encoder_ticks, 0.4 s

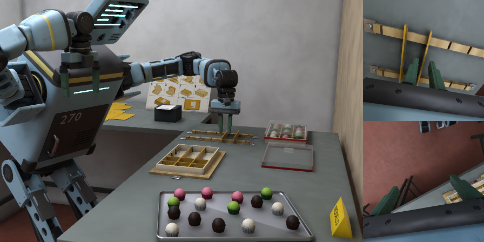R joints 154 46 -79 127 -50 102 -92, 319 -175 245, 0 0 -100, 0 100 0, 110. L joints 143 64 -115 100 -82 84 -36, 505 399 37, -1 1 -100, -94 -35 0, 22. Torso joints 345. Base. Camera 1393 -1108 458, -58 79 -22, 81 59 1
3806,2569,1150,3489,1481,3210,997,110,3675,2782,740,3191,1113,3001,1635,22,345,0,0,2048

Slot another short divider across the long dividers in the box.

3806,2569,1150,3489,1481,3210,997,110,3658,2783,737,3190,1103,2984,1635,22,345,0,0,2048
